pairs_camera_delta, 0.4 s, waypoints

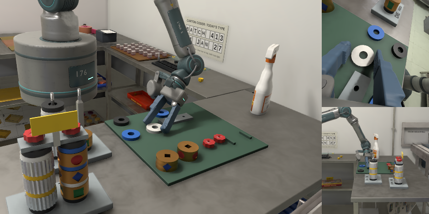R -41 49 986, -59 78 -22, -72 -39 57, 61. Camera 477, 7 -91 -41

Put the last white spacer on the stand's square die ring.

position x=-1 y=+1 z=+0 rotation rx=+0.5 ry=-0.3 rz=+0.2 grip=-19
